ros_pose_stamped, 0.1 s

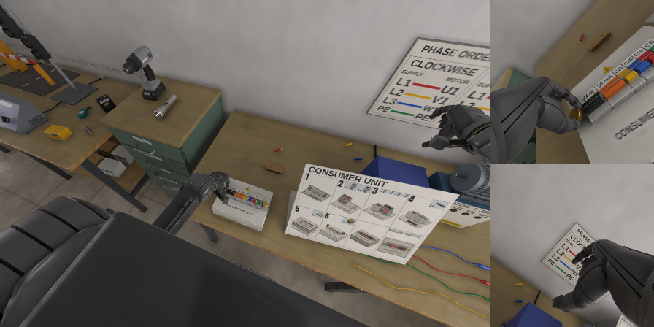R 583 -274 1192, 46 0 -89, 89 0 46, 42, tips 13 2 104, 13 77 105, 5 37 63, -8 34 56, -18 33 50. L 392 229 861, 0 0 -100, -100 -1 0, 3, tips 5 -27 105, 21 -48 106, 6 -38 58, -8 -34 53, -18 -34 47. Base. Head 22 55. Camera 119 26 1506, 53 22 -82, 37 -93 0
right_pose: {position: {x: 0.5832, y: -0.2744, z: 1.1925}, orientation: {x: 0.686, y: 0.687, z: 0.171, w: 0.168}}
right_gripper: {position: 0.0420}
right_thumb: {thumb_x: 0.0129, thumb_y: 0.0021, thumb_z: 0.1043}
right_index: {index_x: 0.0128, index_y: 0.0767, index_z: 0.1049}
right_middle: {middle_x: 0.0052, middle_y: 0.0368, middle_z: 0.0627}
right_ring: {ring_x: -0.0079, ring_y: 0.0336, ring_z: 0.0558}
right_little: {little_x: -0.0181, little_y: 0.0330, little_z: 0.0505}
left_pose: {position: {x: 0.3920, y: 0.2290, z: 0.8605}, orientation: {x: 0.710, y: -0.704, z: -0.001, w: 0.000}}
left_gripper: {position: 0.0031}
left_thumb: {thumb_x: 0.0049, thumb_y: -0.0274, thumb_z: 0.1046}
left_index: {index_x: 0.0214, index_y: -0.0485, index_z: 0.1057}
left_middle: {middle_x: 0.0057, middle_y: -0.0377, middle_z: 0.0581}
left_ring: {ring_x: -0.0080, ring_y: -0.0343, ring_z: 0.0525}
left_little: {little_x: -0.0183, little_y: -0.0339, little_z: 0.0472}
base: {forward: 0.0000, left: 0.0000, turn_left: 0.000}
head: {pan: 0.383, tilt: 0.960}

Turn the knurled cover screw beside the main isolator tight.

right_pose: {position: {x: 0.5837, y: -0.2742, z: 1.1923}, orientation: {x: 0.686, y: 0.687, z: 0.171, w: 0.168}}
right_gripper: {position: 0.0416}
right_thumb: {thumb_x: 0.0129, thumb_y: 0.0027, thumb_z: 0.1048}
right_middle: {middle_x: 0.0052, middle_y: 0.0368, middle_z: 0.0628}
right_ring: {ring_x: -0.0079, ring_y: 0.0335, ring_z: 0.0559}
right_little: {little_x: -0.0180, little_y: 0.0330, little_z: 0.0506}
left_pose: {position: {x: 0.3926, y: 0.2292, z: 0.8602}, orientation: {x: 0.710, y: -0.704, z: -0.001, w: 0.000}}
left_gripper: {position: 0.0000}
left_thumb: {thumb_x: 0.0009, thumb_y: -0.0284, thumb_z: 0.1046}
left_index: {index_x: 0.0254, index_y: -0.0485, index_z: 0.1057}
left_middle: {middle_x: 0.0057, middle_y: -0.0378, middle_z: 0.0574}
left_ring: {ring_x: -0.0080, ring_y: -0.0343, ring_z: 0.0526}
left_little: {little_x: -0.0182, little_y: -0.0339, little_z: 0.0473}
base: {forward: 0.0000, left: 0.0001, turn_left: 0.000}
